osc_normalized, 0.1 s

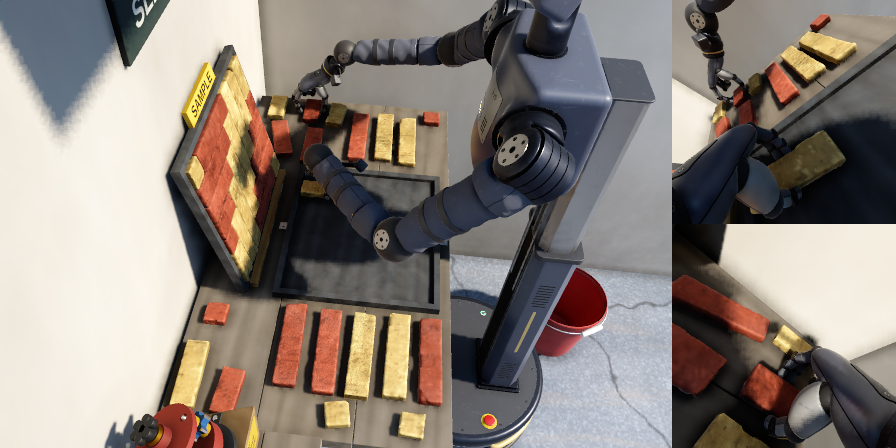R 554 -496 12, -2 -1 -100, 100 0 -2, 54, tips 15 12 125, 24 81 125, 6 81 125, -10 41 66, -21 39 60. L 456 -145 21, 0 2 -100, 0 100 2, 44, tips 15 -18 124, 24 -77 125, 7 -77 125, -10 -43 56, -22 -42 51. Base. Camera 327 996 1176, 6 -66 -75, -99 -12 2

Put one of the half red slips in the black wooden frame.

[0.000, 0.000, 0.000, 0.000, 0.000, 0.000, 0.36, 0.000, 0.000, 0.000, 0.000, -0.007, -0.005, 0.000, 0.000, 0.000, 0.000, 0.000, 0.000, 0.000, 0.000, 0.000, 0.001, -0.001, 0.004, 0.000, 0.000, 0.000, 0.34, 0.000, 0.032, 0.000, 0.000, -0.019, 0.000, 0.000, -0.019, 0.000, 0.000, 0.000, 0.000, 0.000, 0.000, 0.000, 0.000, 0.000, 0.000]
